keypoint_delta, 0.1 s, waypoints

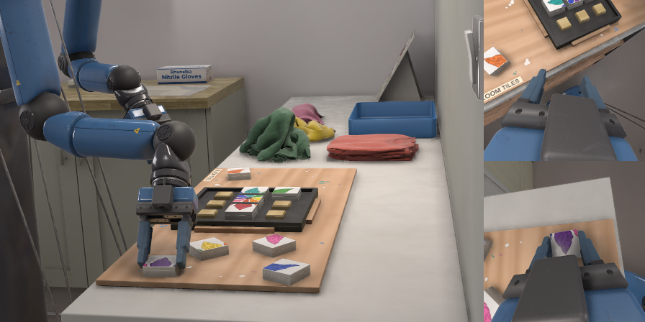R -153 426 1210, -9 75 -66, -99 0 14, 53. L -196 361 1753, 44 72 -54, -77 0 -63, 70. Base. Camera 459, -1 22 98, 100 5 0

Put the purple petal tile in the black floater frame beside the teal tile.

R500480500491501501509502499 L501500500497500500498500499 B500500500
